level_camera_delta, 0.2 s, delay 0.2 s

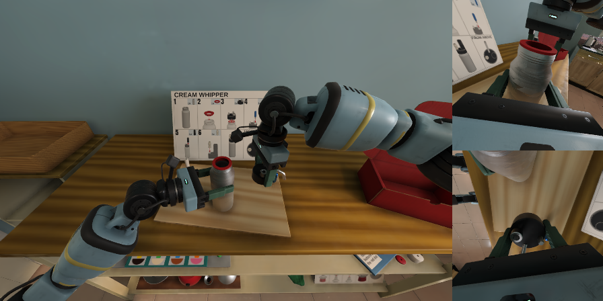R 110 332 313, 0 100 0, -22 0 98, 62. L -8 334 293, 90 14 41, 42 0 -91, 68. Base. Head 0 38. Camera 461, 0 62 79, 100 0 0

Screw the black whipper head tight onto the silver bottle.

R479423519500402500494 L500500500500500500494 B500500500
